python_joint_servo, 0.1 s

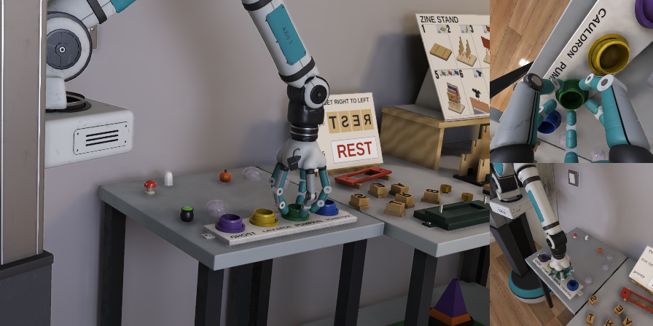R joints 20 47 98 0 35 -81, 578 -192 888, 0 0 -100, 50 87 0, 53, tips 0 -34 147, 32 -10 147, 20 28 147, -20 28 147, -33 -11 147. Torso joints 766. Base. Camera -825 -1129 1427, 76 59 -26, 63 -77 8
arm.servo_j([0.356, 0.816, 1.706, 0.002, 0.617, -1.406])
arm.gripper.move(0.053)
arm.move_thumb(0.000, -0.034, 0.147)
arm.move_index(0.032, -0.010, 0.147)
arm.move_middle(0.020, 0.028, 0.147)
arm.move_ring(-0.020, 0.028, 0.147)
arm.move_little(-0.033, -0.011, 0.147)
torso.move(0.766)
base.move(0.000, 0.000, 0.000)

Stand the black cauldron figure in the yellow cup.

arm.servo_j([0.326, 0.775, 1.717, 0.002, 0.648, -1.375])
arm.gripper.move(0.047)
arm.move_thumb(0.000, -0.032, 0.147)
arm.move_index(0.031, -0.010, 0.147)
arm.move_middle(0.019, 0.027, 0.147)
arm.move_ring(-0.019, 0.026, 0.147)
arm.move_little(-0.031, -0.010, 0.147)
